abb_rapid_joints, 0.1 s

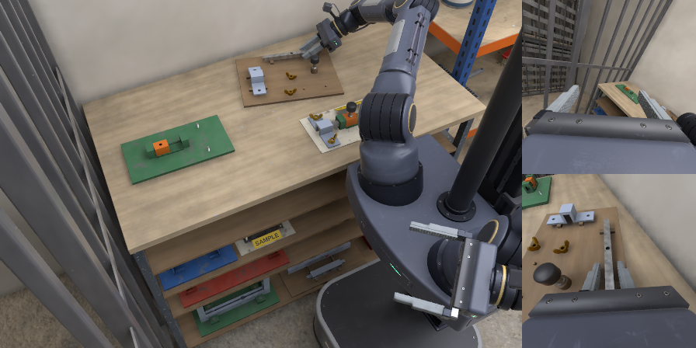R joints -39 -61 -126 59 19 66 68, -27 -749 29, 79 -23 -57, -28 -96 0, 31. L joints 35 -29 -9 149 72 76 64, 284 163 312, 69 -72 -7, -68 -68 29, 110. Torso joints 526. Base. Camera 635 415 1003, -24 -59 -77, -90 42 -4
T_ROB_R: MoveAbsJ [-38.7,-60.8,-125.8,59.4,18.7,65.8,68.2], vmax, fine, tool0;
T_ROB_R: g_MoveTo 30.7;
T_ROB_L: MoveAbsJ [35.2,-28.5,-9.3,149.1,71.8,76.0,64.4], vmax, fine, tool0;
T_ROB_L: g_MoveTo 110.0;
Set_torso [525.8];
Set_base [0.0,0.0,0.0];

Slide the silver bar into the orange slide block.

T_ROB_R: MoveAbsJ [-38.2,-60.8,-125.5,60.3,19.0,64.8,67.7], vmax, fine, tool0;
T_ROB_R: g_MoveTo 0.0;
